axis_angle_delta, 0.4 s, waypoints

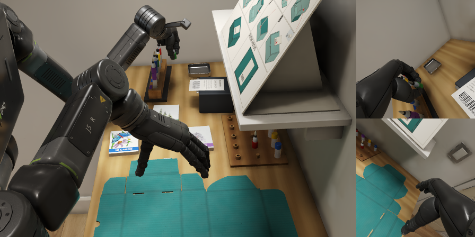R 408 -200 261, 0 0 -100, 100 0 0, 96, tips 15 -12 123, 21 106 124, 4 106 125, -13 107 122, -28 104 102. L 468 538 159, 13 18 -98, -29 -93 -21, 10, tips 15 -33 124, 24 -58 125, 6 -58 125, -10 -42 59, -22 -41 54. Base. Camera 384 -882 807, 5 84 -54, 99 -9 -5

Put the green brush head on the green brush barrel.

right position: 0.0 -0.1 0.0; rotation: -0.24 0.96 0.15 0.4
left position: -3.8 5.7 0.3; rotation: -0.44 0.24 0.87 16.9; gripper: 0.0; thumb: 0.0 -0.6 -0.2; index: 0.0 0.2 -0.1; middle: 0.0 0.3 -0.1; ring: 0.0 0.0 0.0; little: 0.1 0.1 0.1
base: 0.0 0.0 0.0
